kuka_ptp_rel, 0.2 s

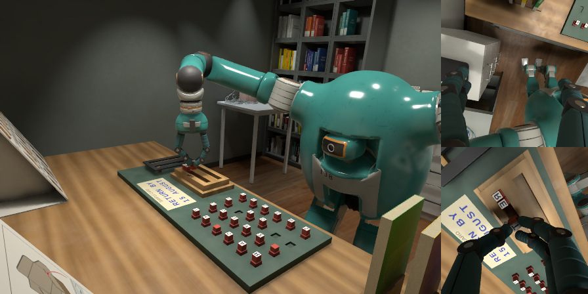R joints 123 101 -92 119 -74 85 85, 423 -343 89, -6 1 -100, -74 67 5, 4, tips 0 -11 145, 12 13 147, -12 8 145. L joints 150 97 -72 118 -46 115 -26, 329 277 322, 0 -1 -100, -1 -100 1, 126, tips 0 75 145, 12 -74 147, -12 -74 147. Torso joints 366. Base. Camera 1002 219 376, -75 -60 -29, -63 77 4

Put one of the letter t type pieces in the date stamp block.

R: PTP_REL {A1 -0.86, A2 1.15, A3 -0.22, A4 -0.11, A5 -0.49, A6 -0.51, A7 -1.46}
R: GRIP(0.0)
